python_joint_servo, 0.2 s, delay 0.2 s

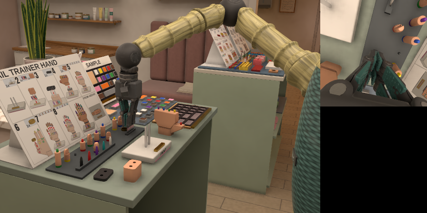R joints 128 41 50 105 -65 -71 -30, 729 -203 58, 0 1 -100, 99 -17 0, 2. Torso joints 507. Camera 367 899 481, 21 -93 -30, -97 -23 2
arm.servo_j([2.230, 0.709, 0.870, 1.841, -1.140, -1.236, -0.515])
arm.gripper.move(0.002)
torso.move(0.507)

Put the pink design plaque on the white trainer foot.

arm.servo_j([2.296, 0.723, 0.936, 1.924, -1.073, -1.259, -0.435])
arm.gripper.move(0.000)
